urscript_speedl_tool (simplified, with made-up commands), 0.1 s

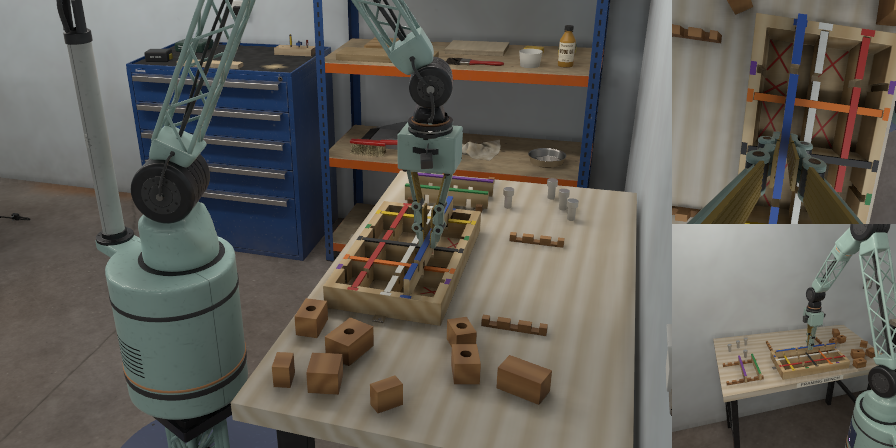R 172 748 1470, 0 100 1, -94 0 34, 11. Base. Camera 1682, -2 44 90, 100 4 0

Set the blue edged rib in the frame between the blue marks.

speedl(in_tool([0.001, 0.001, 0.026, 0.00, 0.00, 0.00]), a=5)
rq_move(255)
set_base([0.000, 0.000, 0.00])
